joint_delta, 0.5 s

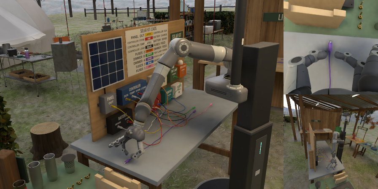R joints -71 67 7 82 22 10 28, 196 711 33, -4 43 -90, 95 31 10, 20, tips 0 -23 158, 30 125 157, 0 21 160, -30 124 157. Torso joints 897. Base. Camera -923 1364 851, 78 -53 -33, -57 -82 -4

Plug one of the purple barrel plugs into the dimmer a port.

R499538500466502493501490t500505498i500497503m500492496r500496504
